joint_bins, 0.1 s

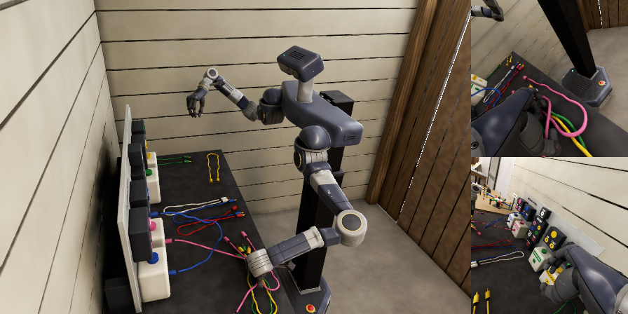R joints 86 72 -45 80 111 -98 -37, 410 -428 333, 12 33 -94, 76 58 30, 24, tips 15 27 124, 24 66 125, 6 67 126, -10 40 66, -21 39 59. L joints 89 71 -106 81 108 -86 -116, 310 383 17, 0 0 -100, 29 96 0, 28, tips 16 -18 106, 16 -79 107, 7 -44 72, -10 -41 64, -21 -39 58. Torso joints 604. Base. Camera 621 1152 1014, -22 -83 -51, -97 25 2

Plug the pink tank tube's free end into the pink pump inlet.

128 128 128 128 128 128 128 64 128 128 128 128 128 128 128 128 128 128 128 128 128 128 128 126 129 130 131 129 128 133 61 128 128 128 128 128 128 128 128 127 128 128 127 128 128 127 128 128 128 128
